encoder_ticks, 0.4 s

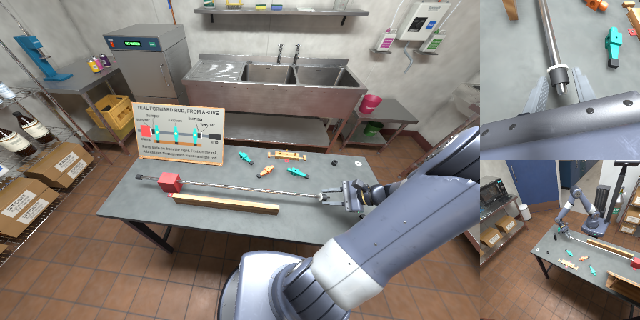R joints 47 42 98 43 73 9, 399 -146 922, 24 70 -67, 94 1 34, 39. Torso joints 502. Base. Head 8 48. Camera 19 163 1526, 66 9 -74, 14 -99 0
2580,2527,3159,2540,2884,2149,39,502,0,0,2048,2139,2594

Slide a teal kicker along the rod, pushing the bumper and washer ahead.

2645,2441,3205,2508,2812,2252,44,502,0,0,2048,2139,2594
